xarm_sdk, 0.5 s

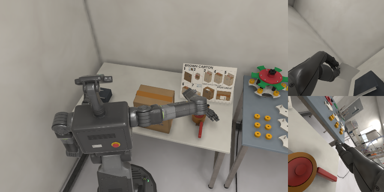R 250 -646 855, -32 -1 -95, -40 -90 14, 29, tips 59 102 75, 26 141 99, 5 151 104, -18 144 99, -39 120 88. L 551 170 946, 83 -3 -55, -53 20 -82, 0, tips 15 -41 123, 23 -54 125, 6 -52 124, -10 -43 56, -22 -42 51. Base. Camera -770 -258 2228, 69 2 -73, -5 -100 -7
right.set_servo_cartesian([250.4, -645.7, 855.2, 171.4, 16.3, -26.5])
right.set_gripper_position(257)
right.move_thumb(58.7, 101.9, 75.1)
right.move_index(26.3, 140.9, 99.2)
right.move_middle(4.5, 151.0, 104.4)
right.move_ring(-17.7, 143.8, 98.8)
right.move_little(-39.4, 120.5, 88.1)
left.set_servo_cartesian([551.0, 170.4, 945.9, -123.8, 8.5, -98.0])
left.set_gripper_position(0)
left.move_thumb(15.3, -41.1, 123.1)
left.move_index(23.4, -54.1, 125.0)
left.move_middle(5.6, -51.9, 124.3)
left.move_ring(-10.0, -43.2, 55.7)
left.move_little(-21.9, -42.1, 50.9)
base.move(0.0, 0.0, 0.0)

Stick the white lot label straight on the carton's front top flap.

right.set_servo_cartesian([272.1, -651.3, 862.0, 173.9, 15.5, -12.6])
right.set_gripper_position(260)
right.move_thumb(55.1, 103.3, 74.7)
right.move_index(26.9, 143.4, 96.9)
right.move_middle(3.9, 153.2, 102.0)
right.move_ring(-17.8, 144.5, 98.0)
right.move_little(-39.9, 122.7, 85.7)
left.set_servo_cartesian([555.1, 126.7, 1017.0, -123.7, 8.6, -106.0])
left.move_thumb(15.5, -46.2, 121.2)
left.move_index(22.6, -51.5, 123.5)
left.move_middle(5.6, -48.4, 122.6)
left.move_ring(-10.2, -43.5, 55.6)
left.move_little(-21.2, -41.3, 51.5)
